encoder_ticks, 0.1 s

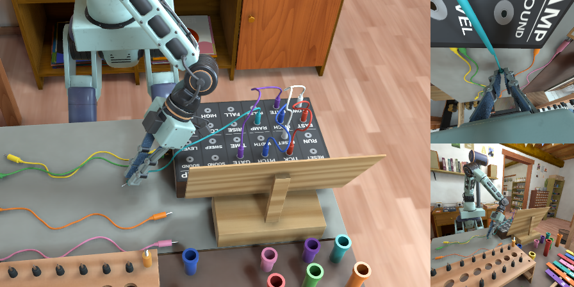R joints 8 45 42 108 -73 69 -35, 521 47 49, 21 -53 -82, 93 36 1, 11. Torso joints 264. Base. Camera 1192 105 933, -64 11 -76, 11 99 5
2139,2564,2525,3277,1222,2834,1645,11,264,0,0,2048

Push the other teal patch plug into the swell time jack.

2226,2499,2598,3267,1343,2797,1563,0,264,0,0,2048
